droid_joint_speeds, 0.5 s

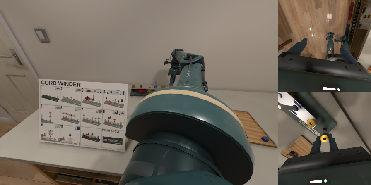R joints 50 97 -71 27 -68 85 -57, 130 -822 98, 0 2 -100, -22 -97 -2, 26. L joints -2 124 33 117 -46 97 -139, 306 294 339, 0 0 -100, 0 -100 0, 110. Torso joints 340. Base. Head -66 34. Camera 66 -81 486, 34 -75 -56, -91 -41 0

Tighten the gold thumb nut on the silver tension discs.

[-0.14, 0.01, 0.05, 0.01, 0.10, -0.04, 2.05, 0.86, 0.00, 0.00, 0.00, 0.00, 0.00, 0.00, 0.00, 0.00, 0.000, 0.000, 0.000, 0.000, 0.00, 0.00]
